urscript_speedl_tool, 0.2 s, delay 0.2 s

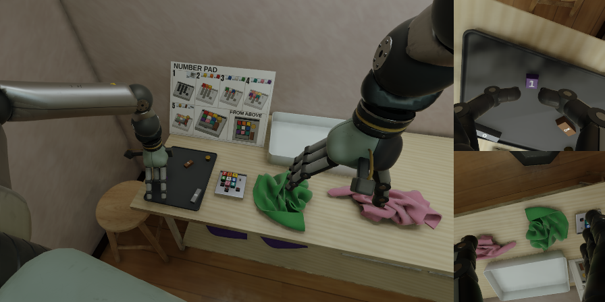R 193 327 212, 0 100 0, -94 0 35, 126, tips 0 -75 145, 23 74 147, 0 74 147, -23 74 147. L -228 624 452, 0 100 -5, -3 5 100, 19, tips 0 19 129, 23 -102 129, 0 -17 130, -23 -103 129. Base. Camera 1456, 0 74 68, 100 0 0

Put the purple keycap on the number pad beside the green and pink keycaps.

speedl(in_tool([0.000, 0.000, 0.000, 0.00, 0.00, 0.00]), a=5) # right
rq_move(0) # right
set_thumb([0.000, 0.000, 0.000]) # right
set_index([0.000, 0.000, 0.000]) # right
set_middle([0.000, 0.000, 0.000]) # right
set_ring([0.000, 0.000, 0.000]) # right
speedl(in_tool([0.000, 0.003, 0.039, 0.00, 0.00, 0.00]), a=5) # left
rq_move(217) # left
set_thumb([0.000, 0.000, 0.000]) # left
set_index([0.000, 0.000, 0.000]) # left
set_middle([0.000, 0.000, 0.000]) # left
set_ring([0.000, 0.000, 0.000]) # left
set_base([0.000, 0.000, 0.00])
